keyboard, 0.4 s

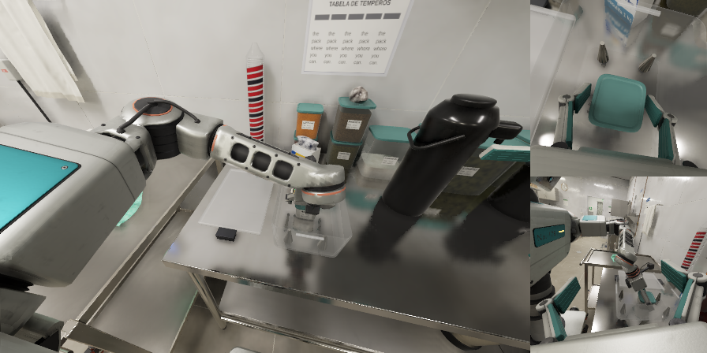R 330 169 172, -96 7 26, 23 -34 91, 144. L 143 442 418, 11 81 57, 98 0 -19, 101. Camera 486, 0 62 79, 100 0 0

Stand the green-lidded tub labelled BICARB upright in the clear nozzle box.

L> a1 r22 s4
